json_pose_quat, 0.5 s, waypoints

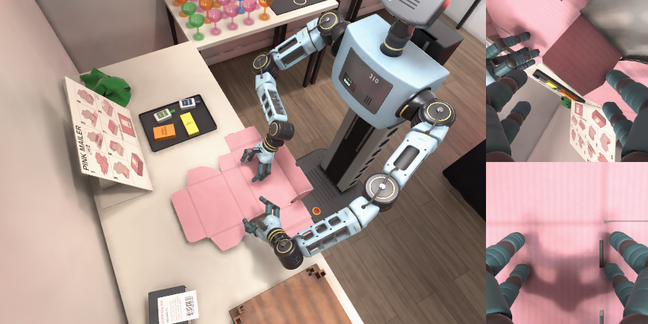R 506 -37 846, 47 -4 -88, -7 -100 0, 80, tips 19 -48 131, 19 48 131, -19 48 131, -19 -49 131. L 597 144 907, -8 -82 -57, 83 27 -50, 75, tips 19 46 131, 19 -46 131, -19 -47 131, -19 47 131. Base. Camera 836 417 1886, -26 -42 -87, -86 50 2
{"right": {"position": [0.506, -0.037, 0.846], "rotation": [0.009, 0.970, -0.036, 0.240], "gripper": 0.080, "thumb": [0.019, -0.048, 0.131], "index": [0.019, 0.048, 0.131], "middle": [-0.019, 0.048, 0.131], "ring": [-0.019, -0.049, 0.131]}, "left": {"position": [0.597, 0.144, 0.907], "rotation": [0.184, 0.432, 0.774, -0.424], "gripper": 0.075, "thumb": [0.019, 0.046, 0.131], "index": [0.019, -0.046, 0.131], "middle": [-0.019, -0.047, 0.131], "ring": [-0.019, 0.047, 0.131]}, "base": [0.000, 0.000, 0.000]}

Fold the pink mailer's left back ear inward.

{"right": {"position": [0.506, -0.037, 0.835], "rotation": [0.009, 0.970, -0.034, 0.241], "middle": [-0.019, 0.035, 0.132], "ring": [-0.019, -0.041, 0.133]}, "left": {"position": [0.561, 0.142, 0.890], "rotation": [0.220, 0.510, 0.725, -0.407], "thumb": [0.019, 0.045, 0.131], "ring": [-0.019, 0.046, 0.131]}}
